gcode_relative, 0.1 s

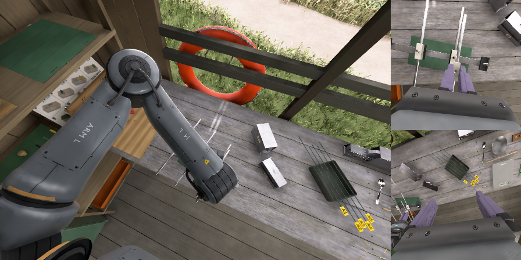R 538 -525 488, 1 1 -100, -10 -100 -1, 94. L 350 0 159, 36 -6 -93, -19 -98 -1, 15. Base. Camera 217 25 798, 40 18 -90, 40 -91 0

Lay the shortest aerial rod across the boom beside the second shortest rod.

T2 G91 G1 X-5.7 Y-21.9 Z-0.2 A0.0 B0.0 C-0.2 S0.0
